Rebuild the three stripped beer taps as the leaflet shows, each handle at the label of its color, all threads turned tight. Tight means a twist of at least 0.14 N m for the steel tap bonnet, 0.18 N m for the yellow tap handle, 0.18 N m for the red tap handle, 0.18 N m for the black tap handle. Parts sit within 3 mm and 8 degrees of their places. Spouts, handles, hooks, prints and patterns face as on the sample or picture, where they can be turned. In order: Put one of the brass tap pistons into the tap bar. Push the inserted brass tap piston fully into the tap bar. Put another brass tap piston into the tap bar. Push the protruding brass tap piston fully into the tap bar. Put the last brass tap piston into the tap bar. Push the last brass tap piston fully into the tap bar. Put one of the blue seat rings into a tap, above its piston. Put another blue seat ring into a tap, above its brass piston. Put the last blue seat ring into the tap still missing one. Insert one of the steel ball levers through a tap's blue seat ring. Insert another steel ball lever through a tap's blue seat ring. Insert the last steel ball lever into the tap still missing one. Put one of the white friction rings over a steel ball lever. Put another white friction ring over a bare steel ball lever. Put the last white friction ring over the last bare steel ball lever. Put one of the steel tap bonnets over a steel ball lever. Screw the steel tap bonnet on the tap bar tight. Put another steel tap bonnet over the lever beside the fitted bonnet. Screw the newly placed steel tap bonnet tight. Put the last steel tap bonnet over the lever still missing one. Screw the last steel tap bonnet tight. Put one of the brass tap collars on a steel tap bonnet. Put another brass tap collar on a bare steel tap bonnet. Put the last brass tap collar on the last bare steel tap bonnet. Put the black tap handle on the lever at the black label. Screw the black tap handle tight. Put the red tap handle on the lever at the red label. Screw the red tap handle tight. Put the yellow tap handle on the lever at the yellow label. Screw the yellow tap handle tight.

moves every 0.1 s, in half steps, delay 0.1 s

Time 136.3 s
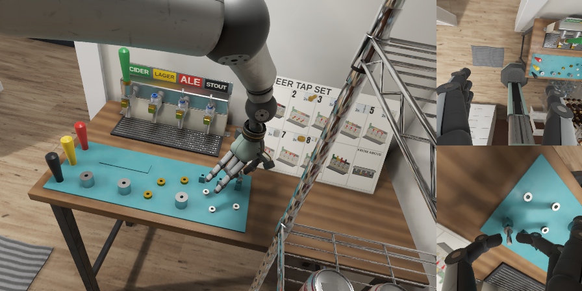C542 R535654394496600497418495442021t500480629i523602629m500518630r477601631e508534345 L357535439499600499599501483126t500576645i523426647m500426647r477426647e302454384

Rt500503500m500497500r500501499
Rt500505500m500495500
hold
Rt500504500m500495500r500502498
Rt500503500m500495500
Rt500503500m500495500
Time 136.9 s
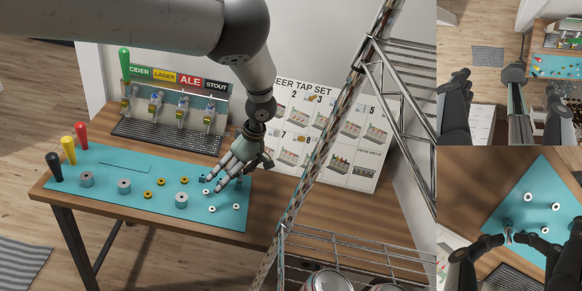C542 R535654394496600497418495442010t500485629i523602629m500513630r477600631e508534345 L357535439499600499599501483126t500576645i523426647m500426647r477426647e302454385

Rt500503500m500495500
Rt500504500m500495500
Rt500500499m500498499
Rt500503497i500496503m500494496r500501499
Rt500505496i500494505m500490493r500497502
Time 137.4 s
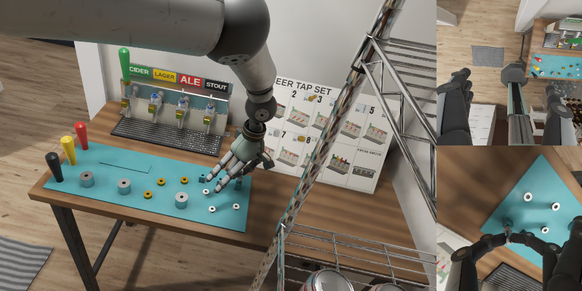C542 R535654394496600497418495442004t500487629i523602629m500509631r477600632e508534345 L357535439499600499599501483126t500576645i523426647m500426647r477426647e302454385

Rt500507496i500494505m500489493r500494505
R497482498t500507496i500494505m500489494r500494505
R497456498i500494505r500496503
R489436505i500493505r500496502
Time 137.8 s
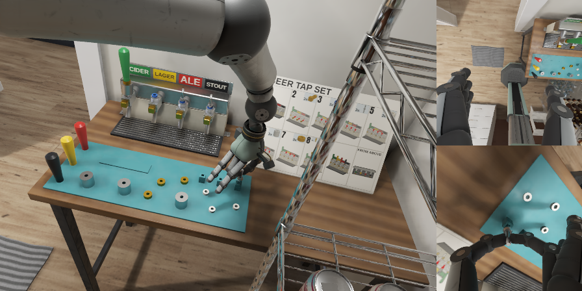C542 R535652394496600497418495442002t500487628i523595635m500507630r477593637e509532343 L357535439499600499599501483126t500576645i523426647m500426647r477426647e302454384

R470428516i500493504r500497502
R446432529i500494504r500497502
R426446541i500493504r500495503
R413454550i500493504r500496502
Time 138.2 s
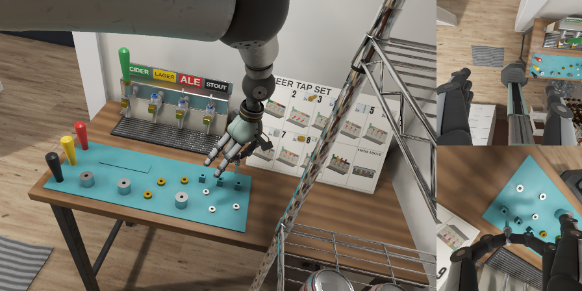C542 R530639398496600497418495442002t500487628i523588640m500507630r477590639e511526341 L357535439499600499599501483126t500576645i523426647m500426647r477426647e302454384

R412458551i500496502
R412458551i500497501r500497501
R413458550i500497501r500496502
R413458550i500497501r500495502
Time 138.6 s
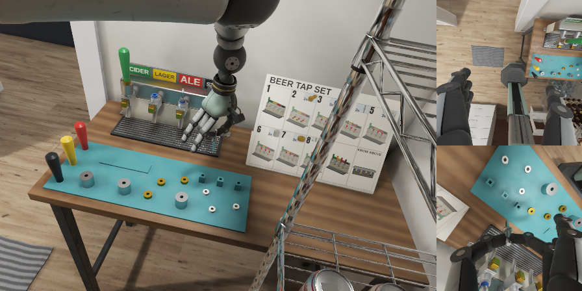C542 R511630409496600497418495442002t500487628i523582643m500507630r477585642e509522346 L357536439499600499599501483126t500576645i523426647m500426647r477426647e302454385

R414458548i500497501r500495502
R413458550
R411456553
R413458550e456482557
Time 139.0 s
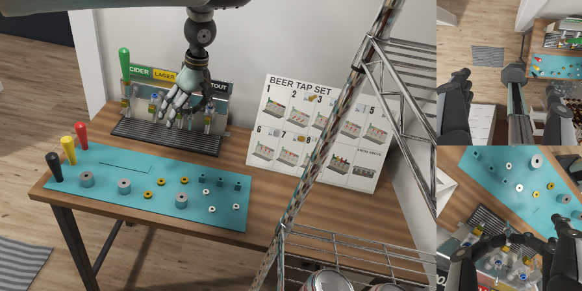C542 R490620422496600497418495442002t500487628i523578645m500507630r477579644e502519358 L357535439499600499599501483126t500576645i523426647m500426647r477426647e302454384

R413458550e448470562
R416460552e443468563
R421464555
R436476558
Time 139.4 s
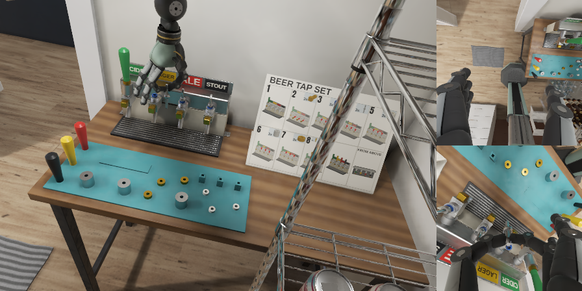C542 R474612433496600497418495442002t500487628i523578645m500507630r477579645e494514368 L357535439499600499599501483126t500576645i523426647m500426647r477426647e302453385

R458492561
R480504554
R496510538
R500508522
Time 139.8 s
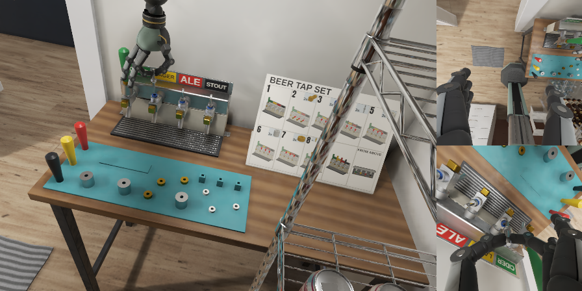C542 R464610446496600497418494442002t500487628i523578645m500507630r477579645e480514379 L356535439499600499599501483126t500576645i523426647m500426647r477426647e302453385

hold
hold
hold
R499498497
